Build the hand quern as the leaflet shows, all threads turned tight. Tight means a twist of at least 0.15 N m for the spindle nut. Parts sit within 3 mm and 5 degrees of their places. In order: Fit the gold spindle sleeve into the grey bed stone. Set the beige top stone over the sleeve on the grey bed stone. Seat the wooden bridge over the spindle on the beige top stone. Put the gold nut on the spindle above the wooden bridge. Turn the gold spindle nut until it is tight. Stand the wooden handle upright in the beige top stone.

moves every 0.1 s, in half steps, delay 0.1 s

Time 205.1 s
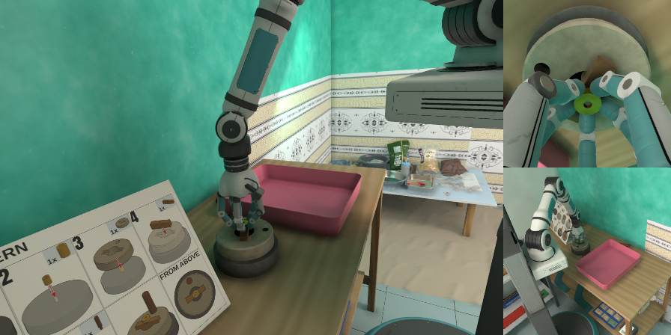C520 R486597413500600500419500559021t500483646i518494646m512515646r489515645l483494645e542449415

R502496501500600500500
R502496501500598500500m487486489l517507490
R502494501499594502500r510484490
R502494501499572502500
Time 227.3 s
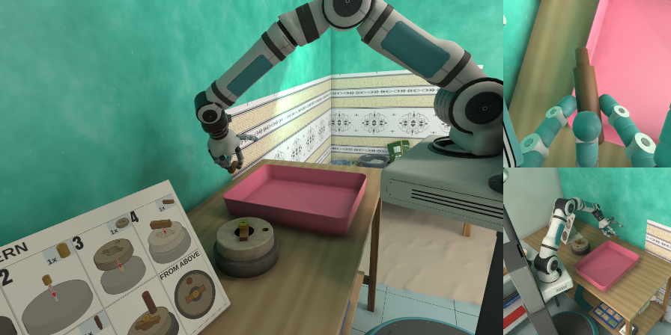C520 R478581480510588546536540416083t500392635i612464629m512515652r512483593l482495651e558474431

R525492454451538549500
R524494456449544552500
R524494456450550550500
R526494450454556548500
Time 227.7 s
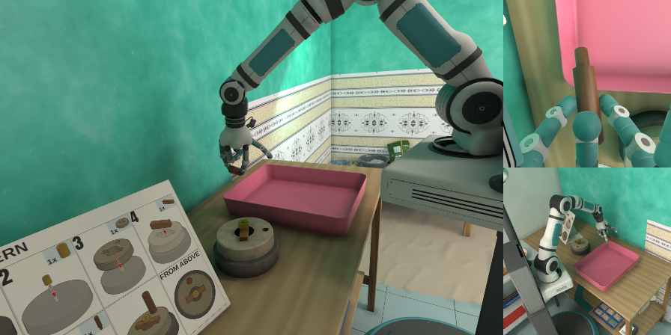C520 R481580470488598516500517401083t500392635i612464629m512515652r512483593l482495651e569465432

R527496441459558547500
R529496438466560542500
R528496439470560535500
R524498446476554527500
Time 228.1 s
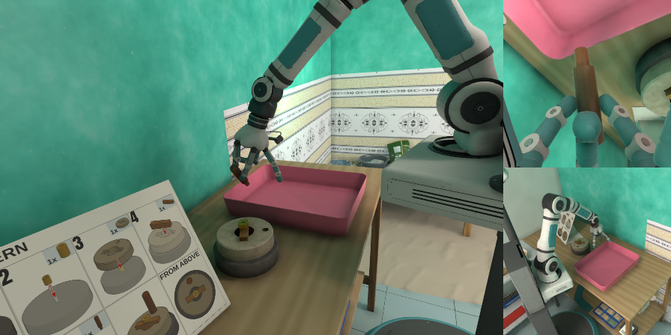C520 R486579455456590501453478414083t500392635i612464629m512515652r512483593l482495651e585454429

R522498452482546522500
R520498458488538516500
R518498464491532513500
R514498470493524510500
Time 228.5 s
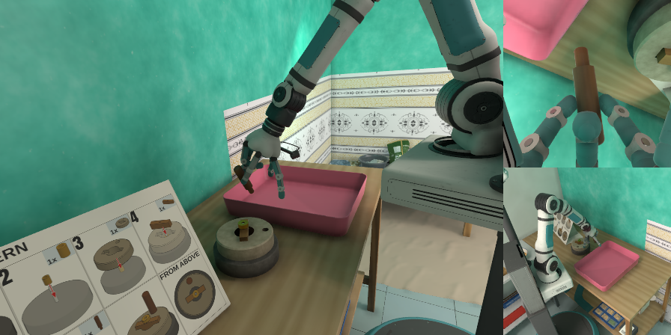C520 R490579447447584507435464433083t500392635i612464629m512515652r512483593l482495651e590452425

R509498480495518507500
R509498484497514505500
R510498483495514507500
R513498475493518510500
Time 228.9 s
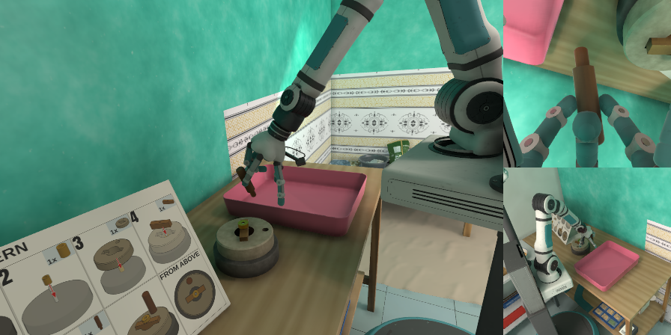C520 R492579442443581512428458446083t500392635i612464629m512515652r512483593l482495651e593451421

R513498468491524516500
R515500464489526519500
R517500458486528520500
R519500452487532518500
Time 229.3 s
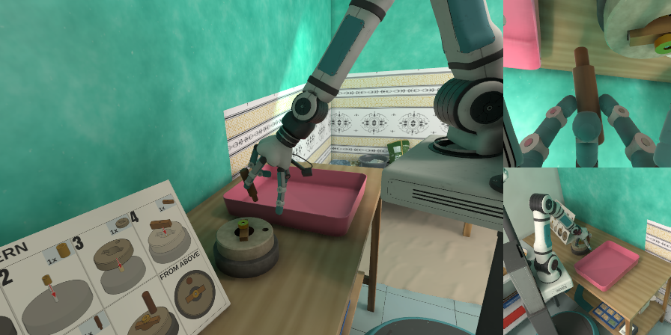C520 R494579434436575518425445464083t500392635i612464629m512515652r512483593l482495651e595450418

R520500448492536519500
R522504445497540518500
R522506445498544516500
R522508442502544514500
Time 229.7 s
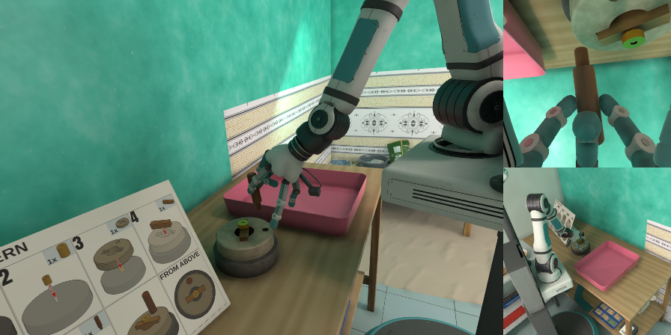C520 R498580423435567535426434489083t500392635i612464629m512515652r512483593l482495651e592451410

R522510437505544511500
R523514443505538506500
R520516455505524503500
R515518469503512502500
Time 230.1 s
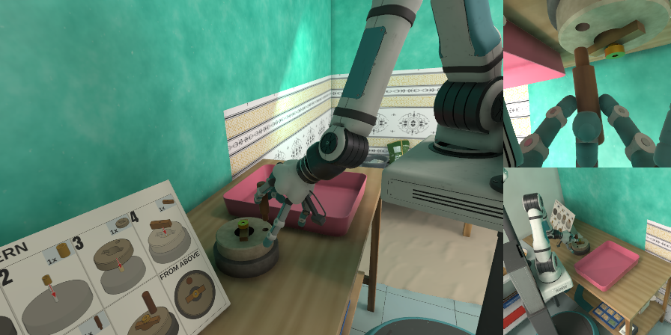C520 R503583411443562554429430506083t500392635i612464629m512515652r512483593l482495651e585456399

R510520483
R505516493
R501508498
hold
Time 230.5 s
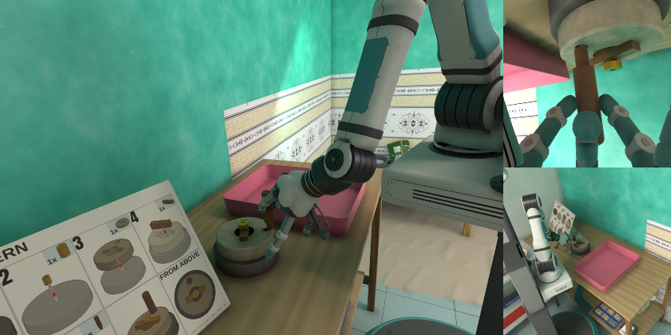C520 R504586408444561556430429507083t500392635i612464629m512515652r512483593l482495651e582458395

hold
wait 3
R500498503
hold
hold
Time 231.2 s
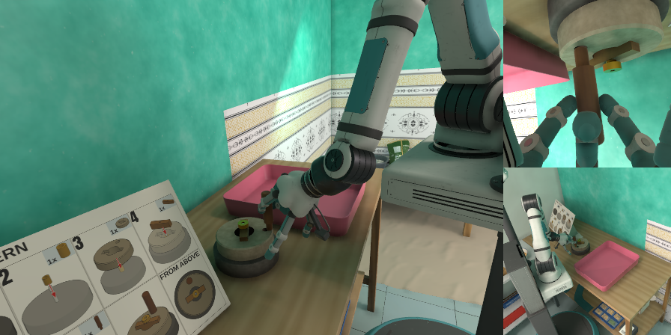C520 R504586408444561556430429507083t500392635i612464629m512515652r512483593l482495651e582458396

hold
R500500503
R497500505
R494502508498502499500
R494504513
R495504511500502500500
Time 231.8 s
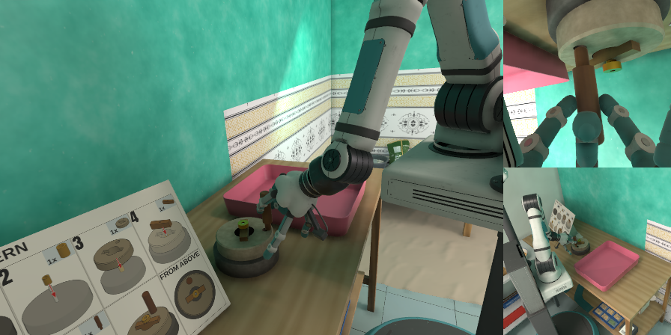C520 R503587410445562556429430508083t500392635i612464629m512515652r512483593l482495651e580458396

R496502509
R497502508
R498502506
R499502504
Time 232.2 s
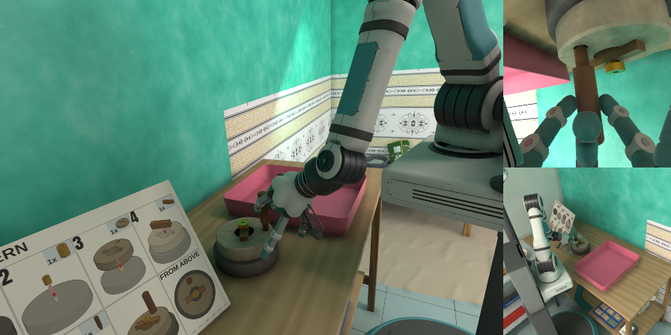C520 R501588411445562556429430508083t500392635i612464629m512515652r512483593l482495651e579459396

R499502504
R499504504
R499504502
R500502500
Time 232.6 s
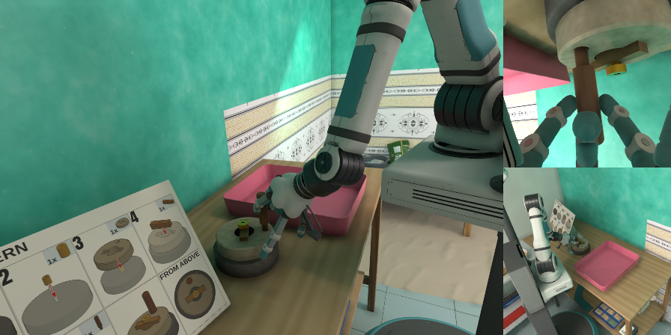C520 R501589412445562556429430508083t500392635i612464629m512515652r512483593l482495651e578460396

hold
hold
R503504502
R504510501
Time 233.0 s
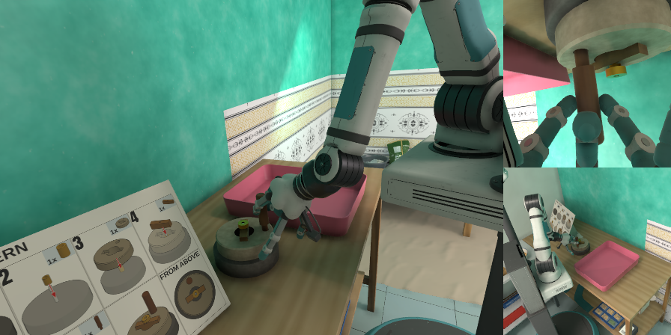C520 R501590412445562556429430508083t500392635i612464629m512515652r512483593l482495651e577460396

R503516500
R503518500
R502516501
R502510501
